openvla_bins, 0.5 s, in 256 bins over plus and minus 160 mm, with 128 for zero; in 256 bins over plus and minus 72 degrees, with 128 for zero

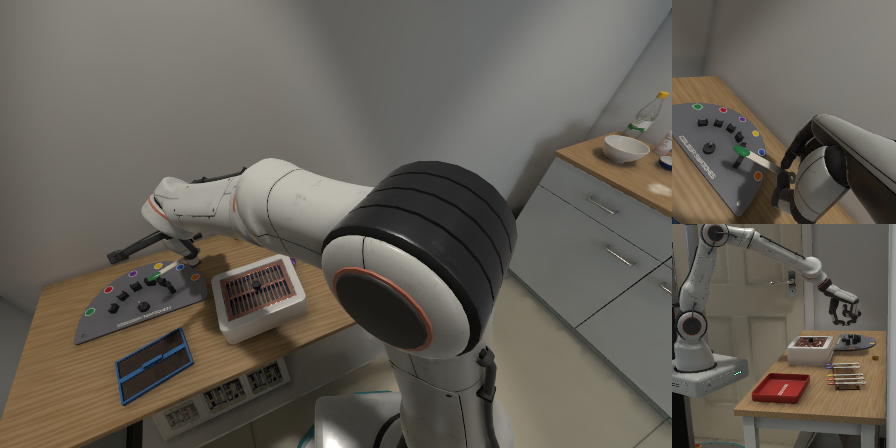R -365 80 705, -4 68 73, -64 -58 50, 0, tips 24 52 155, 26 80 157, 9 64 89, -15 61 79, -31 60 72. Base. Camera 671, 0 -71 -71

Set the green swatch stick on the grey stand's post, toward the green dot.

62 158 103 128 156 156 0 128 129 128 128 128 128 128 128 128 128 128 128 128 128 128 128 128 128
